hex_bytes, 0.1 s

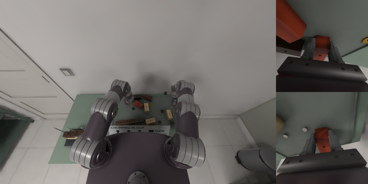R 373 895 513, 22 97 -4, 16 0 99, 39. L -96 903 516, -11 93 35, -96 0 -29, 40. Base. Head 0 54. Camera 939, 0 81 58, 100 0 0

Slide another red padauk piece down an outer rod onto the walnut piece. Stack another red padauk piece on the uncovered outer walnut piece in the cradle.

7D47FE70F800800800B007A280371D800800800FFF800800800800800
